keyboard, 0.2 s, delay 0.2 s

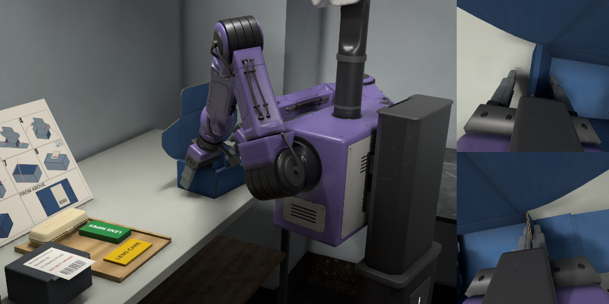R 17 594 1673, -47 80 37, 62 0 79, 6. L -91 596 1493, -32 91 27, 63 -1 78, 62. Base. Camera 1475, 0 33 95, 100 -1 0

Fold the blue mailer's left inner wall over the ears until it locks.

R> x6 L> x1
